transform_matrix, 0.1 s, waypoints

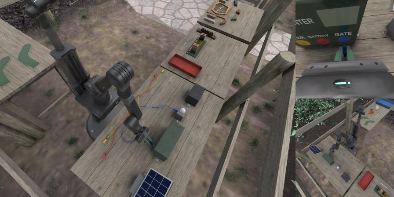R 600 -78 54, 75 0 -66, 0 -100 0, 12. Base. Camera 667 -315 1087, -24 44 -86, 83 56 5
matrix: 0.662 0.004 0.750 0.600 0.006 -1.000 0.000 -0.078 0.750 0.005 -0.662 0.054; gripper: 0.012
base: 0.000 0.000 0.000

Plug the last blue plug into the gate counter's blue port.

matrix: 0.667 0.004 0.745 0.605 0.008 -1.000 -0.002 -0.078 0.745 0.007 -0.667 0.053; gripper: 0.000
